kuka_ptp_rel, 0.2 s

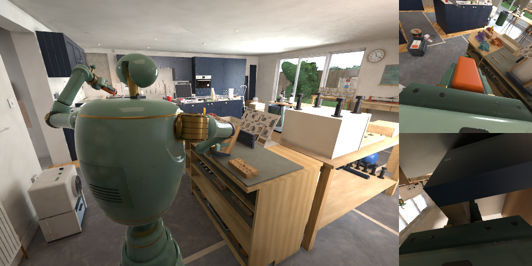R joints 80 21 -120 74 53 -128 -4, 615 -301 968, 66 -75 -6, 75 66 1, 18. L joints 38 78 22 112 110 -106 50, 439 499 1355, 88 1 -48, 1 -100 -2, 42. Torso joints 367. Base. Camera -514 -424 1431, 91 27 -32, 28 -96 -1

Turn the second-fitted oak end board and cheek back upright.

R: PTP_REL {A1 -2.68, A2 -2.71, A3 -1.79, A4 -6.51, A5 -2.81, A6 -0.79, A7 1.99}
R: GRIP(0.9)
L: GRIP(31.8)
